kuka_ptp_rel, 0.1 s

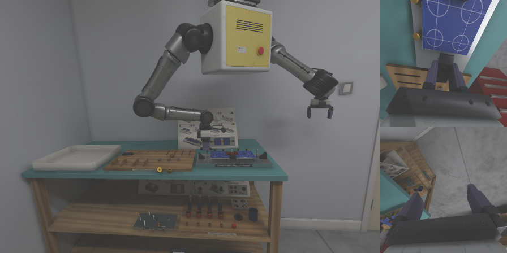R joints -54 0 72 113 51 -90 -11, -119 -560 1037, 1 0 -100, -76 -65 -1, 94. L joints 27 35 -110 122 15 -80 -19, 102 120 908, -1 0 -100, -83 56 0, 26. Torso joints 759. Base. Camera -714 638 1228, 87 -45 -20, -47 -88 -4

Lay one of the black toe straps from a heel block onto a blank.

L: PTP_REL {A1 -0.03, A2 -0.06, A3 0.01, A4 -0.30, A5 0.00, A6 0.23, A7 -0.05}
L: GRIP(0.0)
